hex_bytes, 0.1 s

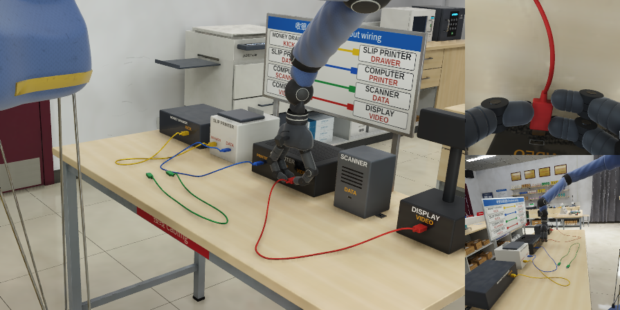R 190 584 1573, 0 100 4, -70 -3 71, 15, tips 0 -20 157, 15 18 159, -15 17 159. Base. Camera 1426, 1 31 95, 100 -4 0

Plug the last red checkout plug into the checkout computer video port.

7E67FE7FE800800800FF0800800800800800800800800800800800800
